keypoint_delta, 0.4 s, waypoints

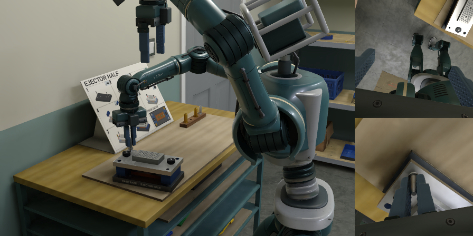R -167 596 1412, -1 100 0, 88 0 47, 10. L -62 217 1094, 0 100 0, 27 0 96, 110. Base. Camera 713, 0 34 94, 100 0 0

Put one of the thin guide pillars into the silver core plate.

R500512500508500505491500496 L499500500
